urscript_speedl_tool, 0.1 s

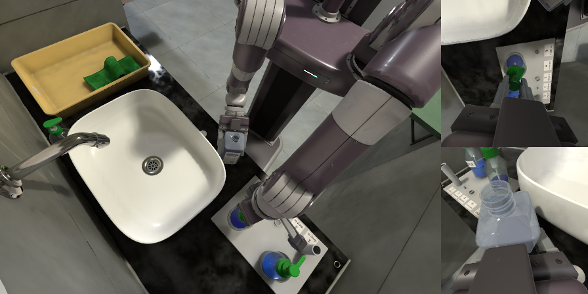R 119 661 288, -2 57 -82, -100 0 2, 67. L 146 539 72, 0 100 -1, 91 0 41, 24. Base. Camera 1476, 11 90 41, 99 -13 0

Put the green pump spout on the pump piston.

speedl(in_tool([0.000, 0.000, 0.000, 0.00, 0.00, 0.00]), a=5) # right
rq_move(89) # right
speedl(in_tool([-0.001, -0.004, -0.033, 0.00, 0.00, 0.00]), a=5) # left
rq_move(218) # left
set_base([0.000, 0.000, 0.00])
